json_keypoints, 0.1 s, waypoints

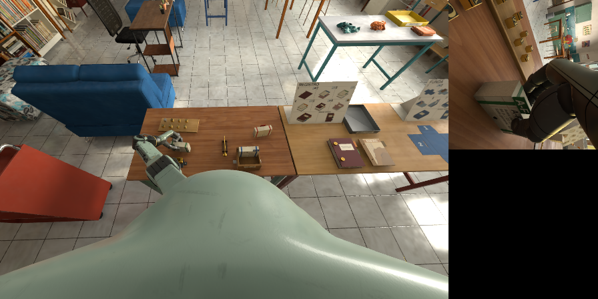R 616 310 67, -6 -59 -81, 99 -11 0, 30, tips 19 32 148, 30 80 150, 8 80 150, -13 48 75. Base. Camera 96 1 931, 49 0 -87, 0 -100 0
{"arm": {"points": [623.1, 380.2, 163.6, 591.2, 312.3, 66.7, 640.5, 307.0, 66.9], "thumb": [18.8, 31.7, 148.0], "index": [30.3, 80.4, 149.9], "middle": [7.9, 80.4, 149.7], "ring": [-13.4, 48.4, 75.5]}, "base": [0.0, 0.0, 0.000]}

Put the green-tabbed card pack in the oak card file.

{"arm": {"points": [623.7, 379.7, 165.1, 597.6, 312.0, 67.8, 633.3, 308.0, 67.7], "thumb": [22.8, 61.3, 138.1], "index": [29.2, 64.4, 144.8], "middle": [6.9, 64.3, 143.6], "ring": [-13.4, 48.4, 72.5]}, "base": [-1.0, 0.0, 0.000]}
